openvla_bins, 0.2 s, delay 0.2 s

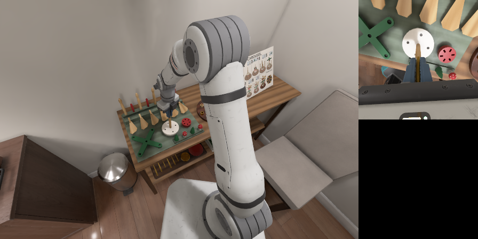R -54 -27 789, 0 61 79, 67 -59 46, 7. Camera 776, 0 -61 -79

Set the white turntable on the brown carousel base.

128 118 115 128 128 128 0
